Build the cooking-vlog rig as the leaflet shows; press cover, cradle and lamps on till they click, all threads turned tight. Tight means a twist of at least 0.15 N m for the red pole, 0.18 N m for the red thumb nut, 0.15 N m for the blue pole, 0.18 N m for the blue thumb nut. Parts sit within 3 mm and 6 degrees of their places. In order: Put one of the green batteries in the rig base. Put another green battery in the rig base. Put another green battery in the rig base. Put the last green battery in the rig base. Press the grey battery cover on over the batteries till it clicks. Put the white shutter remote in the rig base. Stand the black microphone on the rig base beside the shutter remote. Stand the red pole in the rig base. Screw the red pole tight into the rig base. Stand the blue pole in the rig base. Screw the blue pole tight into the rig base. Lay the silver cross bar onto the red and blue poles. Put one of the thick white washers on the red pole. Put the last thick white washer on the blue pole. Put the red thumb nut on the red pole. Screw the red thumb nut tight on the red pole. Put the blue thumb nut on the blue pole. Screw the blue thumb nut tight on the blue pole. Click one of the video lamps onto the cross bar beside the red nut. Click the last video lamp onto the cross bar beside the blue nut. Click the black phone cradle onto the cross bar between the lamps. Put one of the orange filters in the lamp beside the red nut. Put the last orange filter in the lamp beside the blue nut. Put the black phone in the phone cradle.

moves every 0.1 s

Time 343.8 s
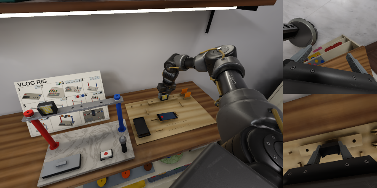C539 R539644424493598521595500530052e576551364 L374598223500600500409500541109e364520164 E462538

R500500500500500499490
R500500500500500500490
R500500500500500500490
hold
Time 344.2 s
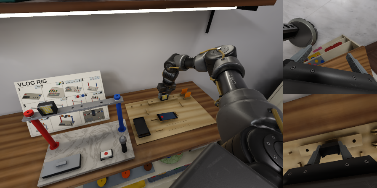C539 R539644424493598521595500530051e576551364 L374598223500600500409500541109e364520164 E462538

hold
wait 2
R500491500
R499482498
R491474486
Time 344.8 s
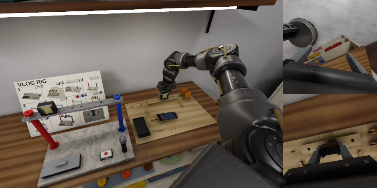C539 R539640424493598521595500530051e577549363 L374598223500600500409500541109e364520164 E462538

R483473472
R476473460499500500500
R473474455e506483496
R471475453
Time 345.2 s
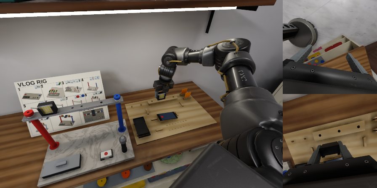C539 R530630409493598521595500530051e581544361 L374598223500600500409500541109e364520164 E462538

R471475453
R471476453498500500500
R471475452
R471476452
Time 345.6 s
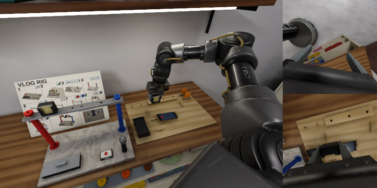C539 R519621391493598520595500530051e580538361 L374598223500600500409500541109e364520164 E462538

R470475452e480475501
R471476452e474470500
R470475452e470461497
R471475452498500499500e467463496
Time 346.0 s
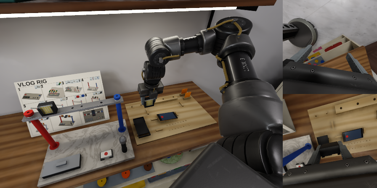C539 R508611373493598520595500530051e572528361 L374598223500600500409500541109e364520164 E462538

R471475452e465464495
R471475452e464469494
R470476453e463471493
R466475457e457465487
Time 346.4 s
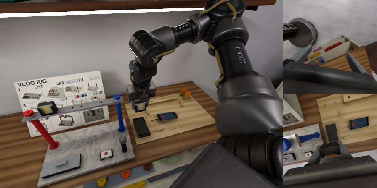C539 R497602355494598519595500530051e558515358 L374598223500600500409500541109e364520164 E462538

R461474461500500499500e451459481
R457473468502501498500e444460475
R453474475504501496500e440467473
R449476488505501496500e439474471
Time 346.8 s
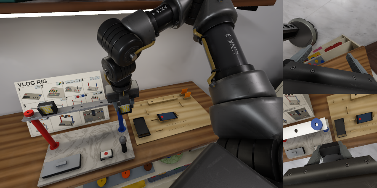C539 R481592344498597523596496529051e538501350 L374598223500600500409500541109e364520164 E462538

R447478499505500496500e444480471
R448483515502500500500e461491481
R453489526498499504500e478504495
R463495532496499506500e491510505
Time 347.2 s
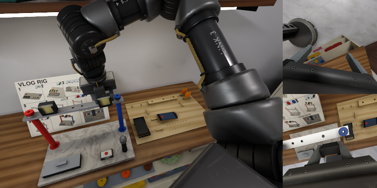C539 R462586350498597523595495529051e522497342 L374598223500600500409500541109e364520164 E462538

R475499528497499505500
R487500518
R495500507500500502500
hold
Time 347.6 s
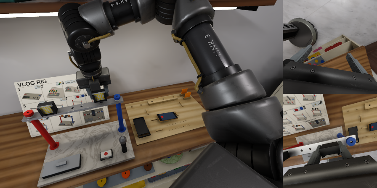C539 R457586355494598521595499530051e519499343 L374598223500600500409500541109e364520164 E462538

hold
hold
hold
hold
R500502499
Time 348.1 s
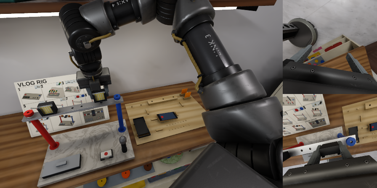C539 R457586355494597521595500530051e520500344 L374598223500600500409500541109e364520164 E462538

R500504499
R500506500
R500506500
R500506500
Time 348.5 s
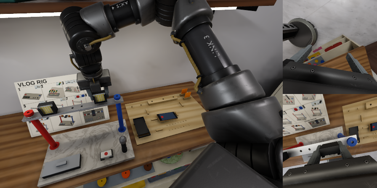C539 R457588355494597521595500530051e519501344 L374598223500600500409500541109e364520164 E462538

R501505500
R501506500
R501506500
R500506500
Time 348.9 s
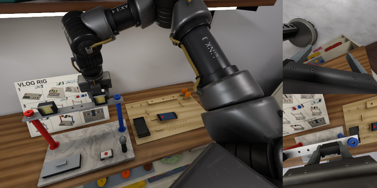C539 R457590355494597521595500530051e519502345 L374598223500600500409500541109e364520164 E462538

R500505501
R500507501
R500510501
R500512501
